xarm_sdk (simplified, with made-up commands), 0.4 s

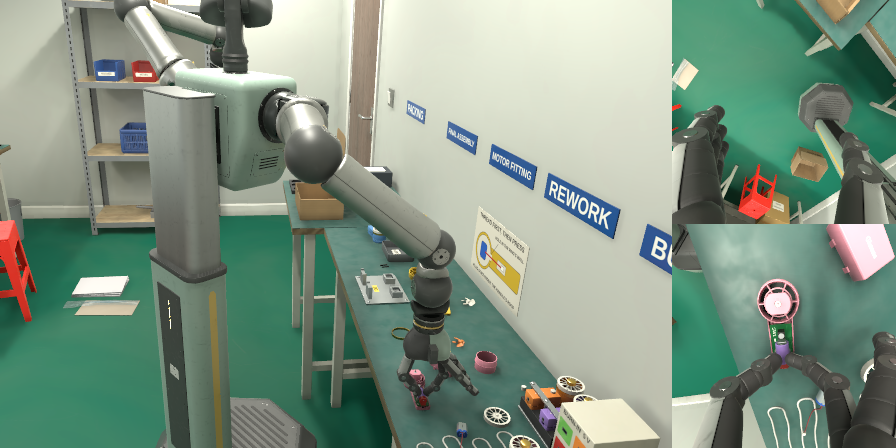R 21 -669 35, 2 -2 -100, 76 -64 2, 2, tips 0 -11 144, 23 97 134, 0 9 145, -23 100 132. L 313 464 375, 0 0 -100, 0 -100 0, 126, tips 0 76 145, 23 -74 147, 0 -74 147, -23 -74 147. Base. Camera -759 -1164 727, 67 65 -35, 71 -71 4
right.set_servo_cartesian([20.8, -669.2, 35.4, 178.6, 0.1, 49.9])
right.set_gripper_position(16)
right.move_thumb(0.0, -11.2, 143.6)
right.move_index(23.0, 96.6, 133.7)
right.move_middle(0.0, 8.8, 145.3)
right.move_ring(-23.0, 99.6, 131.9)
left.set_servo_cartesian([312.9, 463.5, 375.2, 179.9, 0.1, 0.0])
left.set_gripper_position(850)
left.move_thumb(0.0, 75.7, 144.9)
left.move_index(23.0, -74.1, 146.5)
left.move_middle(0.0, -74.1, 146.5)
left.move_ring(-23.0, -74.1, 146.5)
base.move(0.0, 0.0, 0.0)

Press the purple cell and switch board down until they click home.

right.set_servo_cartesian([21.5, -668.9, 35.4, 178.6, 0.1, 49.9])
right.set_gripper_position(0)
right.move_thumb(0.0, -7.9, 143.1)
right.move_index(23.0, 96.6, 134.7)
right.move_middle(0.0, 3.7, 143.8)
right.move_ring(-23.0, 99.4, 132.2)
left.set_servo_cartesian([313.0, 463.0, 375.6, 179.9, 0.1, 0.0])
base.move(-0.1, -0.2, 0.0)
